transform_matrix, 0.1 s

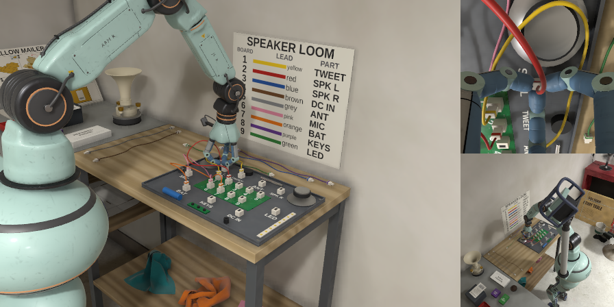R 518 -41 28, 1 10 -99, 87 -50 -5, 6, tips 0 -12 133, 12 9 134, -6 3 130. Base. Camera -412 -900 603, 69 61 -39, 67 -74 2
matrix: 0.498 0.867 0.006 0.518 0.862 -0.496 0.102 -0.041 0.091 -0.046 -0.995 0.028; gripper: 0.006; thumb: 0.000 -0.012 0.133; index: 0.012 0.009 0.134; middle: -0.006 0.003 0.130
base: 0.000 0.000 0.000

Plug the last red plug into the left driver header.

matrix: 0.498 0.867 0.007 0.518 0.862 -0.496 0.102 -0.044 0.092 -0.045 -0.995 0.028; gripper: 0.000; thumb: 0.000 -0.007 0.130; index: 0.006 0.003 0.129; middle: -0.005 0.003 0.129
